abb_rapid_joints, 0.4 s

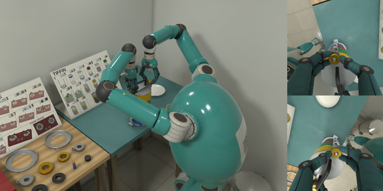R joints 128 72 -73 123 123 -95 -107, 342 -143 1105, -1 -1 -100, -99 -16 1, 16, tips 0 -16 145, 12 19 146, -12 16 146. L joints 125 40 -68 97 -66 100 52, 395 -16 1098, -3 1 -100, 81 -58 -3, 17, tips 0 18 144, 12 -17 145, -12 -15 146. Torso joints 439. Base. Camera -192 1120 1945, 34 -75 -57, -91 -41 0
T_ROB_R: MoveAbsJ [128.4,71.9,-72.7,123.0,123.4,-95.3,-107.2], vmax, fine, tool0;
T_ROB_R: g_MoveTo 16.0;
T_ROB_R: Set_thumb [0.0,-15.8,144.6];
T_ROB_R: Set_index [11.5,18.5,145.5];
T_ROB_R: Set_middle [-11.5,16.2,145.9];
T_ROB_L: MoveAbsJ [125.2,39.9,-68.2,96.6,-66.3,99.5,52.0], vmax, fine, tool0;
T_ROB_L: g_MoveTo 16.9;
T_ROB_L: Set_thumb [0.0,17.9,143.7];
T_ROB_L: Set_index [11.5,-16.8,144.9];
T_ROB_L: Set_middle [-11.5,-15.3,145.6];
Set_torso [438.9];
Set_base [0.0,0.0,0.0];

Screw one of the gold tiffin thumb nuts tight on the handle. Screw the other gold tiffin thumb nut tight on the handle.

T_ROB_R: MoveAbsJ [128.4,71.8,-72.7,122.9,123.4,-95.5,-107.3], vmax, fine, tool0;
T_ROB_R: g_MoveTo 1.3;
T_ROB_R: Set_thumb [0.0,12.8,129.3];
T_ROB_R: Set_index [11.5,-7.9,132.8];
T_ROB_R: Set_middle [-11.5,-5.8,136.6];
T_ROB_L: MoveAbsJ [124.6,39.9,-67.6,97.0,-67.2,100.0,46.7], vmax, fine, tool0;
T_ROB_L: g_MoveTo 2.2;
T_ROB_L: Set_thumb [0.0,-9.6,129.6];
T_ROB_L: Set_index [11.5,4.8,136.4];
T_ROB_L: Set_middle [-11.5,8.1,134.6];
